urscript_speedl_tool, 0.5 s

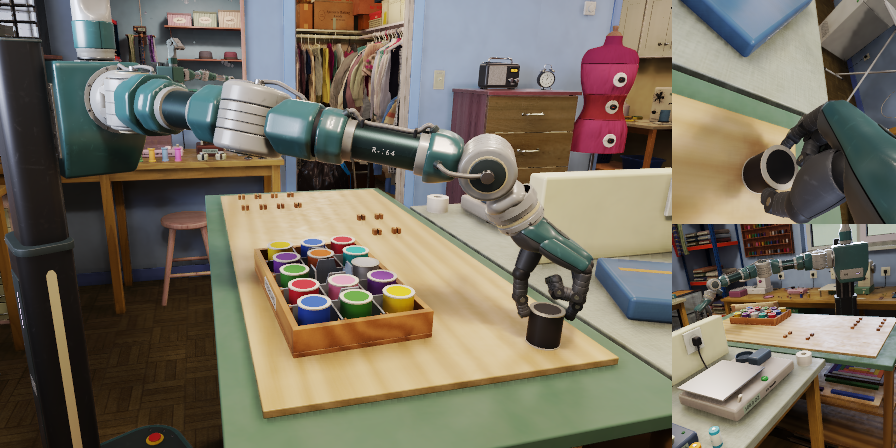R 293 307 632, -1 100 0, 100 1 -9, 28, tips 15 17 124, 15 77 126, 7 43 74, -10 41 66, -21 39 60. Base. Camera 369, 0 29 96, 100 -1 0

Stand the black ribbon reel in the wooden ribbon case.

speedl(in_tool([-0.001, 0.000, -0.040, 0.00, 0.00, -0.01]), a=5)
rq_move(229)
set_thumb([0.002, 0.041, -0.007])
set_index([0.004, -0.038, -0.008])
set_middle([0.000, -0.002, -0.010])
set_ring([0.000, 0.000, -0.008])
set_little([0.002, 0.003, -0.008])
set_base([0.000, 0.000, 0.000])
